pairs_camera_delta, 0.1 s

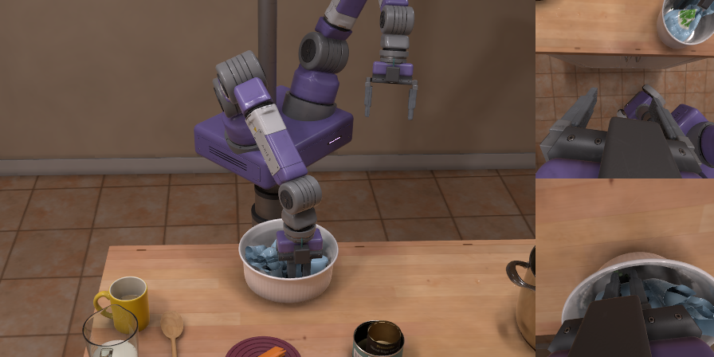R 68 227 1725, 0 87 50, -99 6 -10, 20. L 296 -160 1895, -6 98 19, -99 -8 12, 94. Camera 1159, 0 -84 -54

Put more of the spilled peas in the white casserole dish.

R: position x=+0 y=-27 z=-17 rotation rx=-0.1 ry=+0.0 rz=-0.1 | L: position x=+0 y=+0 z=+0
